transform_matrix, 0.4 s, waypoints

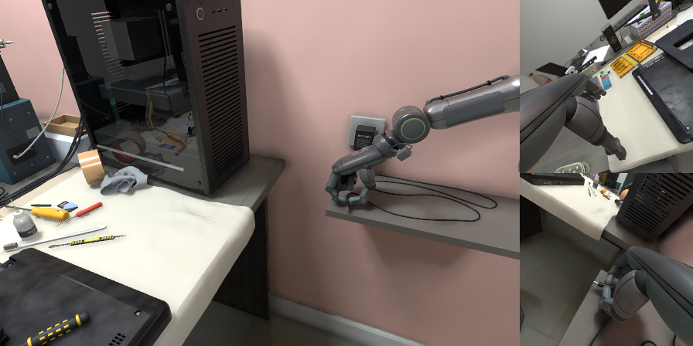R 302 -539 9, 0 17 -99, 100 2 0, 0, tips 21 44 127, 22 66 129, 8 53 75, -12 51 67, -26 49 61. L 689 494 267, 0 0 -100, -100 0 0, 114, tips 18 13 147, 25 -124 148, 5 -124 149, -15 -125 145, -33 -123 122. Camera 277 158 522, 30 -80 -52, -94 -33 -3
right matrix: -0.017 1.000 -0.001 0.302 0.985 0.017 0.169 -0.539 0.169 0.002 -0.986 0.009; gripper: 0.000; thumb: 0.021 0.044 0.127; index: 0.022 0.066 0.129; middle: 0.008 0.053 0.075; ring: -0.012 0.051 0.067; little: -0.026 0.049 0.061
left matrix: 0.000 -1.000 -0.002 0.689 -1.000 0.000 0.001 0.494 -0.001 0.002 -1.000 0.267; gripper: 0.114; thumb: 0.018 0.013 0.147; index: 0.025 -0.124 0.148; middle: 0.005 -0.124 0.149; ring: -0.015 -0.125 0.145; little: -0.033 -0.123 0.122

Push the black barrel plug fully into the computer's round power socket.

right matrix: -0.054 0.998 -0.011 0.405 0.983 0.055 0.172 -0.413 0.173 -0.002 -0.985 0.060; thumb: 0.023 0.058 0.120; index: 0.025 0.053 0.122; little: -0.025 0.049 0.061
left matrix: 0.000 -1.000 -0.002 0.689 -1.000 0.000 0.000 0.495 0.000 0.002 -1.000 0.266
